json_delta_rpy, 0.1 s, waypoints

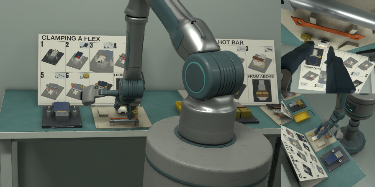R 610 122 42, 80 -1 -59, 6 100 6, 41. Camera -1053 498 727, 90 -25 -34, -24 -97 7

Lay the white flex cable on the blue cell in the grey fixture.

{"arm": {"position": {"x": -0.1, "y": 0.1, "z": -9.5}, "rotation": {"roll": 0.0, "pitch": 0.7, "yaw": 0.0}, "grip": 0.41}}
